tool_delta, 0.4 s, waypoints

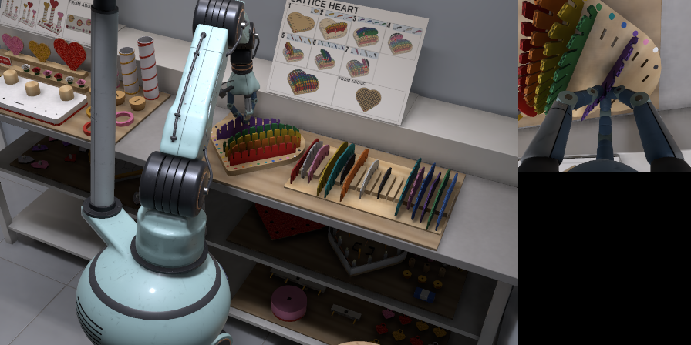R -38 1041 1604, 4 100 -8, -32 9 94, 1, tips 0 -10 147, 6 5 145, -6 5 145. Base. Camera 1906, 0 61 79, 100 0 0

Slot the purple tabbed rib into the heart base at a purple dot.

R500500500500500500514t500494500i508503501m492503502 B500500500
